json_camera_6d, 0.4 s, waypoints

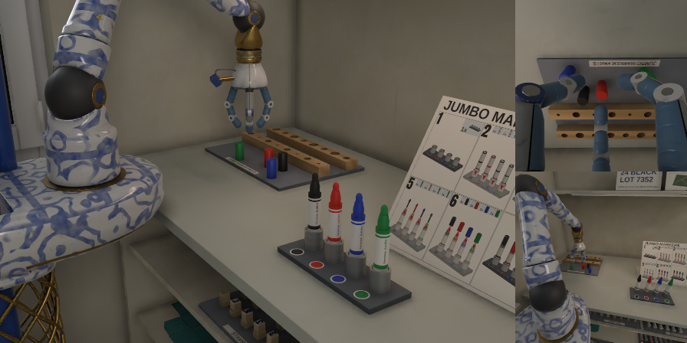R -20 -116 1467, 0 94 34, -3 -34 94, 43, tips 0 -29 146, 26 15 147, -26 15 146. Base. Camera 522, -1 -94 -34
{"arm": {"position": [-0.020, -0.116, 1.467], "rotation": [-0.999, 0.010, -0.032, -0.034, -0.337, 0.941], "gripper": 0.043, "thumb": [0.000, -0.029, 0.146], "index": [0.026, 0.015, 0.147], "middle": [-0.026, 0.015, 0.146]}, "base": [0.000, 0.000, 0.000]}

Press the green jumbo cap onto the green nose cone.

{"arm": {"position": [-0.044, -0.110, 1.559], "rotation": [-0.999, 0.009, -0.036, -0.037, -0.336, 0.941], "gripper": 0.043, "thumb": [0.000, -0.029, 0.146], "index": [0.026, 0.015, 0.146], "middle": [-0.026, 0.015, 0.146]}, "base": [0.000, 0.000, 0.000]}
